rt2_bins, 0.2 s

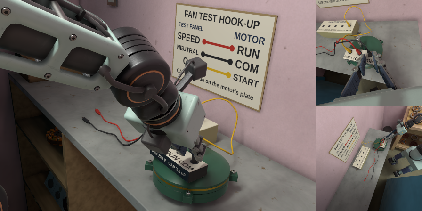R 297 -271 141, 67 -21 -71, -30 -95 -1, 23. Base. Camera -208 -305 429, 91 18 -38, 21 -98 5

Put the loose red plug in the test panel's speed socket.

0 119 136 137 135 130 118 213 128 128 128
